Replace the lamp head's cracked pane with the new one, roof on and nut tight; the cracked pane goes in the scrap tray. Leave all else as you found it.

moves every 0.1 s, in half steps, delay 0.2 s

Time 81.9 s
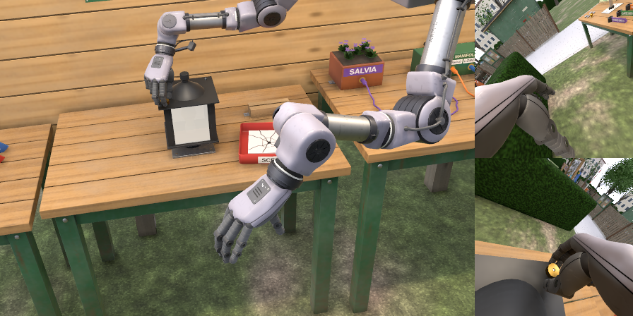C534 R432697630500600499466499406031t515526625i523574626m505570626r489540566l473538559e516635654 L497668434500600500593500536096t515512623i526395624m505394625r484394622l460398603e586639486

R514502455i500498500
R543502458
R559502463i500501500
R559502463i500501500
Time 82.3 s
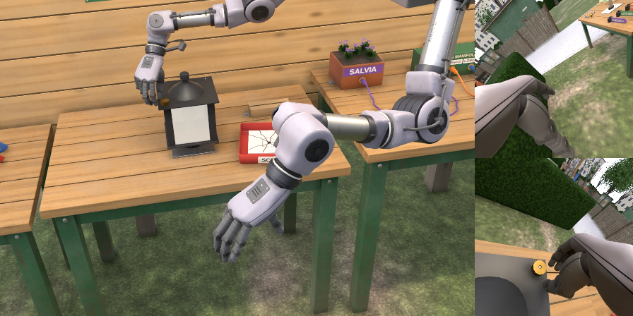C534 R427697628500600499466499406025t515526625i522566625m505567625r489540566l473538559e511631649 L497669435500600500593500536096t515512623i526395624m505394625r484394622l460398603e586639486

R547502488t505508499
R522500526
R487498549t501501500
R456500544
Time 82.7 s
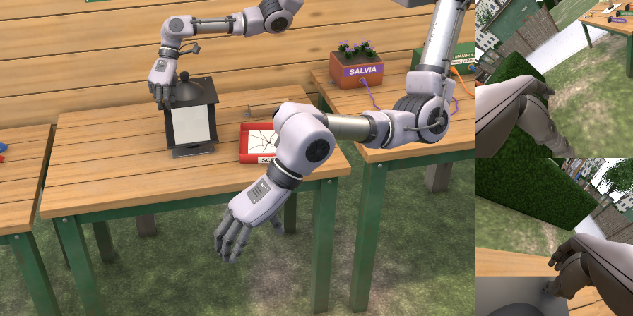C534 R438697622500600500466500406027t515525625i522567625m505567625r489540566l473538559e523640652 L498669435500600500593500536096t515512623i526395624m505394625r484394622l460398603e586639486

R438500540t499499500
R437498540m500494498
R453498511
R480500473i499492499
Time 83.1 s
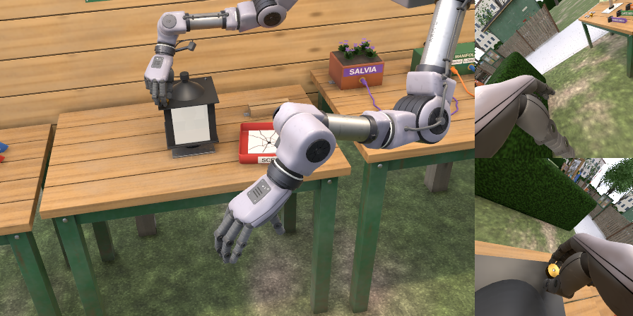C534 R434697629500600499466499406030t516526625i523570626m505572627r489540566l473538559e516635654 L498669434500600500593500536096t515512623i526395624m505394625r484394622l460398603e586639486

R514502453i500498499
R544500460
R559502463i500501500
R559502463t504502500
